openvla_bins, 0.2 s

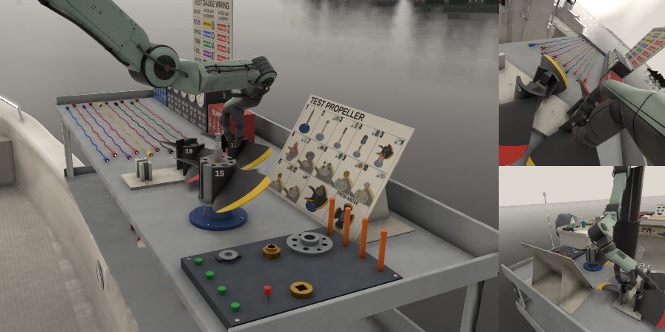R -46 -84 1685, -3 93 36, -45 -33 83, 74, tips 20 36 149, 27 75 150, 5 184 122, -16 77 145. Base. Camera 1466, 1 -94 -33

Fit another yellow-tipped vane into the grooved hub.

128 129 129 128 128 128 163 128 128 128 128 128 128 128 128 128 128 128 128 128 128 128
